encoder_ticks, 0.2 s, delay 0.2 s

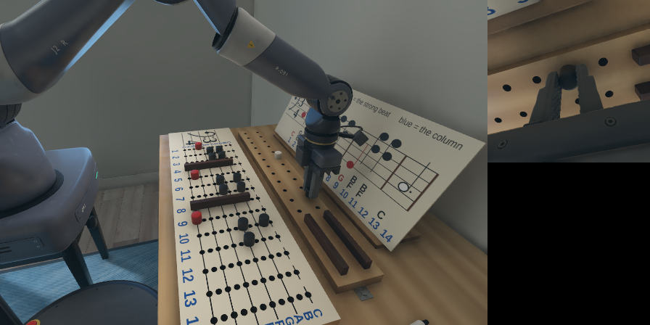R joints 5 66 54 0 60 -5, 655 -56 23, -1 0 -100, -1 -100 0, 20. Torso joints 506. Base. Camera 359 -481 383, 25 83 -50, 96 -28 1
2110,2802,2659,2049,2735,1996,20,506,0,0,2048

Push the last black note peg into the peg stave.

2124,2733,2715,2048,2748,1981,0,506,0,0,2048
